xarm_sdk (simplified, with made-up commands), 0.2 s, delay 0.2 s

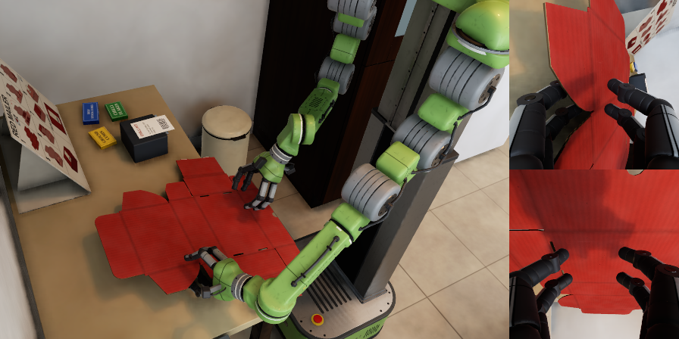R 424 -49 50, 54 -3 -84, 2 100 -2, 60, tips 18 -38 147, 18 38 147, -18 38 147, -18 -38 147. L 650 107 55, 36 -84 -41, -24 -51 83, 31, tips 19 23 146, 18 -23 146, -18 -23 146, -18 22 147. Base. Camera 937 717 1062, -40 -59 -70, -87 47 11
right.set_servo_cartesian([424.4, -49.4, 50.3, -178.8, 32.9, 179.3])
right.set_gripper_position(406)
right.move_thumb(18.4, -38.2, 146.5)
right.move_index(18.4, 38.1, 146.7)
right.move_middle(-18.4, 37.7, 146.8)
right.move_ring(-18.4, -37.8, 146.8)
left.set_servo_cartesian([650.5, 107.4, 54.7, 116.2, -22.3, 12.7])
left.set_gripper_position(206)
left.move_thumb(18.7, 23.5, 146.4)
left.move_index(18.4, -23.1, 146.5)
left.move_middle(-18.4, -22.8, 146.5)
left.move_ring(-18.4, 22.3, 147.0)
base.move(0.0, 0.0, 0.0)

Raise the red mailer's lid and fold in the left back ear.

right.set_servo_cartesian([506.0, -64.1, 36.7, -178.7, 32.8, 179.3])
right.set_gripper_position(402)
right.move_index(18.4, 37.4, 146.6)
right.move_middle(-18.4, 37.4, 146.8)
right.move_ring(-18.4, -37.3, 146.7)
left.set_servo_cartesian([651.3, 107.8, 54.0, 116.2, -22.3, 12.7])
left.set_gripper_position(203)
left.move_thumb(18.7, 23.8, 146.6)
left.move_index(18.4, -22.5, 147.1)
left.move_middle(-18.4, -22.5, 147.1)
left.move_ring(-18.4, 22.6, 147.0)
base.move(0.0, 0.1, 0.0)
